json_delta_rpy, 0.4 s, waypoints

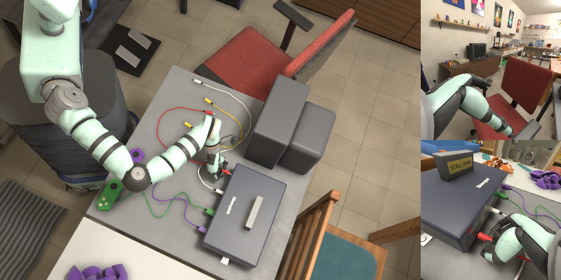R 566 -414 33, 52 -8 -85, -53 -81 -25, 1, tips 15 29 90, 16 48 92, 5 37 54. L 480 281 235, 36 -67 -65, -89 -45 -3, 81, tips 13 10 103, 18 -89 104, 3 -89 105. Base. Camera 398 -811 1305, 10 38 -92, 99 -13 5

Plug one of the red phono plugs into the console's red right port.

{"right": {"position": {"x": 6.5, "y": -3.6, "z": -0.2}, "grip": 0.00, "thumb": {"thumb_x": 2.6, "thumb_y": 16.2, "thumb_z": -8.6}, "index": {"index_x": 2.6, "index_y": -15.7, "index_z": -10.7}, "middle": {"middle_x": 0.0, "middle_y": 0.0, "middle_z": -0.7}}, "left": {"position": {"x": 0.4, "y": -0.2, "z": -0.2}}, "base": {"forward": -0.1, "left": 0.0, "turn_left": 0.0}}
